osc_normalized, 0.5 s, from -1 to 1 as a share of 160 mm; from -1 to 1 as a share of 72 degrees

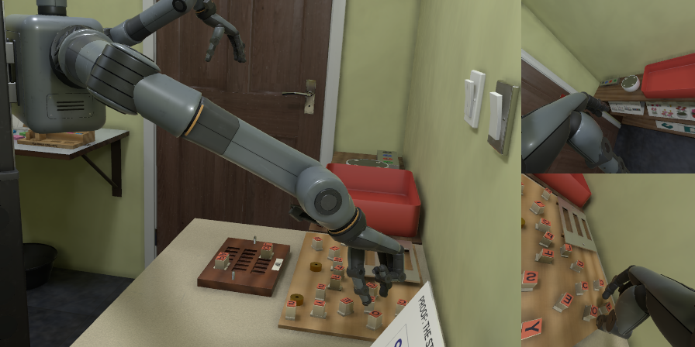R 399 -735 74, 5 -22 -97, 99 -7 7, 16, tips 17 24 123, 25 69 125, 6 44 75, -13 40 67. L 589 148 413, 0 0 -100, -100 0 0, 96, tips 17 13 122, 29 -106 123, 6 -107 125, -18 -107 121. Camera -251 -1317 506, 54 80 -26, 83 -55 5

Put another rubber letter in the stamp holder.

[0.004, -0.017, -0.100, -0.006, -0.006, 0.004, 0.67, 0.000, 0.000, 0.000, 0.000, 0.000, 0.000, 0.000, 0.000, 0.000, 0.000, 0.000, 0.000, 0.000, -0.002, 0.000, 0.000, 0.000, 0.000, -1.00, 0.000, 0.000, 0.000, 0.000, 0.000, 0.000, 0.000, 0.000, 0.000, 0.000, 0.000, 0.000]
